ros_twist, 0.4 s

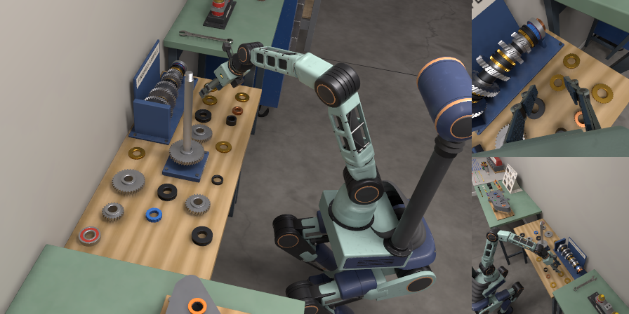R 455 -458 79, 35 -46 -82, -79 -61 0, 68. Base. Camera 639 1014 1136, -15 -72 -68, -99 12 9

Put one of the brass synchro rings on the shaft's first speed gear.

twist: {linear: {x: -0.002, y: -0.065, z: -0.025}, angular: {x: 0.00, y: -0.01, z: -0.05}}
gripper: {position: 0.068}
cmd_vel: {linear: {x: 0.000, y: 0.000}, angular: {z: 0.000}}
